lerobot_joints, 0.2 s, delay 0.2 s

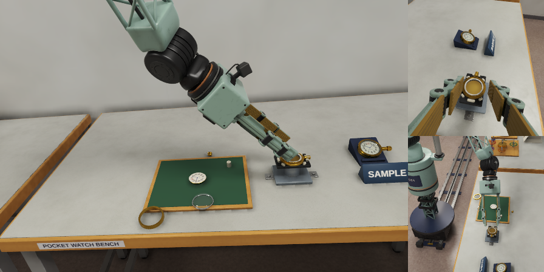R joints -61 47 104 -92 34 -39, 639 711 105, 69 10 -72, 8 -99 -7, 55. Torso joints 156. Camera 515 73 489, -9 87 -48, 99 5 -9
{"j1.pos": -60.9, "j2.pos": 46.8, "j3.pos": 103.9, "j4.pos": -92.1, "j5.pos": 33.6, "j6.pos": -39.0, "grip.pos": 31, "t1.pos": 156.0}

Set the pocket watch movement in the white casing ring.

{"j1.pos": -60.4, "j2.pos": 46.3, "j3.pos": 96.9, "j4.pos": -58.2, "j5.pos": 34.6, "j6.pos": -49.3, "grip.pos": 31, "t1.pos": 156.0}
